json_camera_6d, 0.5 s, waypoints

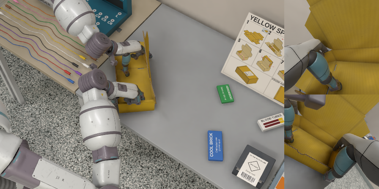R -56 37 1679, 7 52 85, 99 -13 0, 65, tips 21 0 153, 21 117 155, 9 53 92. L -16 -139 1813, 29 55 78, -77 62 -16, 79, tips 24 11 151, 22 -123 155, 8 -54 93. Base. Camera 1483, 0 -54 -84
{"right": {"position": [-0.056, 0.037, 1.679], "rotation": [-0.112, -0.842, 0.528, 0.991, -0.130, 0.002], "gripper": 0.065, "thumb": [0.021, 0.000, 0.153], "index": [0.021, 0.117, 0.155], "middle": [0.009, 0.053, 0.092]}, "left": {"position": [-0.016, -0.139, 1.813], "rotation": [0.574, 0.556, -0.601, -0.766, 0.623, -0.156], "gripper": 0.079, "thumb": [0.024, 0.011, 0.151], "index": [0.022, -0.123, 0.155], "middle": [0.008, -0.054, 0.093]}, "base": [0.000, 0.000, 0.000]}

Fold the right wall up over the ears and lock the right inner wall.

{"right": {"position": [-0.054, 0.039, 1.681], "rotation": [-0.057, -0.808, 0.587, 0.997, -0.080, -0.013], "gripper": 0.066, "thumb": [0.021, 0.000, 0.153], "index": [0.007, 0.115, 0.151], "middle": [0.008, 0.057, 0.104]}, "left": {"position": [-0.015, -0.134, 1.827], "rotation": [0.579, 0.553, -0.600, -0.754, 0.643, -0.135], "gripper": 0.063, "thumb": [0.025, 0.009, 0.152], "index": [0.020, -0.112, 0.157], "middle": [0.008, -0.056, 0.095]}, "base": [0.000, 0.000, 0.000]}
